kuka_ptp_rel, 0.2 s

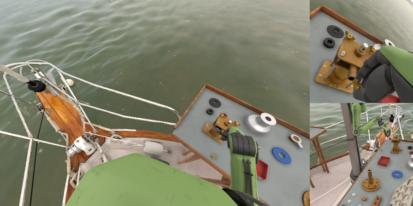R joints -10 25 134 -93 42, 394 -282 190, 1 -1 -100, 86 -52 2, 8, tips 15 34 124, 24 58 125, 6 56 125, -10 42 56. Torso joints 920. Base. Camera 116 24 772, 52 19 -83, 34 -94 0

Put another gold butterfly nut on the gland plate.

PTP_REL {A1 8.31, A2 -3.83, A3 -2.69, A4 -4.18, A5 -6.26}
GRIP(0.0)
